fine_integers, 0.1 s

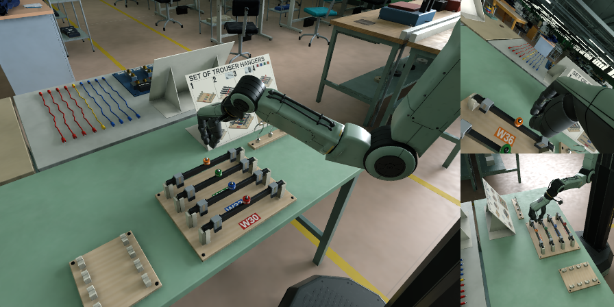R 624 66 177, 8 -4 -100, 95 -31 9, 5, tips 20 43 148, 28 65 150, 5 70 150, -16 62 146. Base. Camera 177 621 709, 43 -64 -63, -82 -57 2
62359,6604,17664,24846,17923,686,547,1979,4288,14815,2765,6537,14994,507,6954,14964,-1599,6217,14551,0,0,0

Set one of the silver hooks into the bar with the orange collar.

62515,7321,14775,24854,17970,825,0,2061,5403,14456,2640,5869,14787,572,6489,14771,-1600,6289,14552,3,0,0
